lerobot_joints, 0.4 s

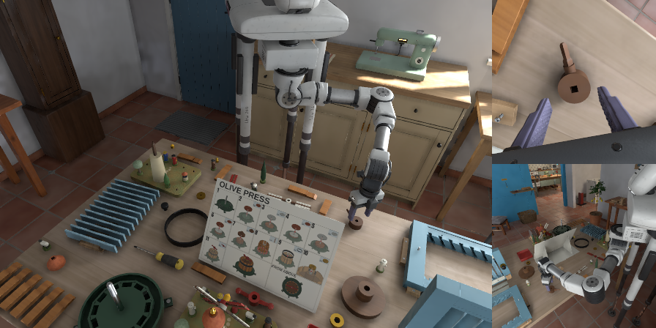R joints -81 90 102 110 93 79 141, 657 207 63, 0 -1 -100, -18 98 -1, 62. Torso joints 684. Base. Camera 1385 -336 972, -76 11 -64, 13 99 2
{"j1.pos": -80.9, "j2.pos": 90.0, "j3.pos": 101.6, "j4.pos": 109.6, "j5.pos": 93.5, "j6.pos": 78.7, "j7.pos": 140.8, "grip.pos": 56, "t1.pos": 683.7, "forward.pos": 0.0, "left.pos": 0.0, "turn_left.pos": 0.0}

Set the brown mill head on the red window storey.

{"j1.pos": -80.7, "j2.pos": 89.1, "j3.pos": 103.0, "j4.pos": 109.3, "j5.pos": 94.9, "j6.pos": 77.8, "j7.pos": 140.7, "grip.pos": 56, "t1.pos": 683.6, "forward.pos": 0.0, "left.pos": 0.0, "turn_left.pos": 0.0}
